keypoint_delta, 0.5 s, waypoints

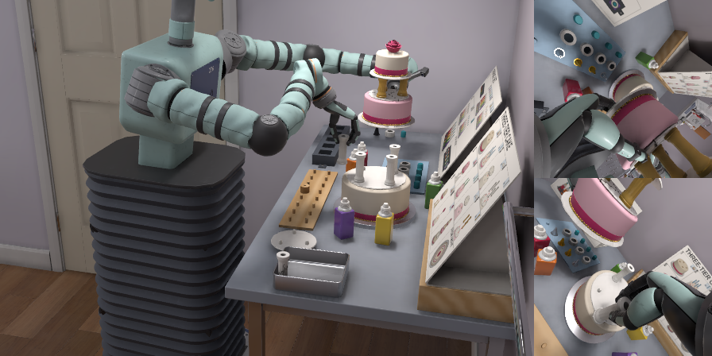R 198 617 1724, -1 100 0, 100 1 -6, 14, tips 13 26 104, 17 52 105, 3 53 105. L 355 572 1925, -37 -28 -89, 10 -96 26, 68, tips 13 -1 106, 17 -82 105, 4 -82 106. Base. Camera 813, 0 39 92, 100 0 0

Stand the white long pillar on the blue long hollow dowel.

R561509526516500504486500495t500509498i500496499m500497499 L499499499499512498502482504t499477500i499528500m500515500 B500500500
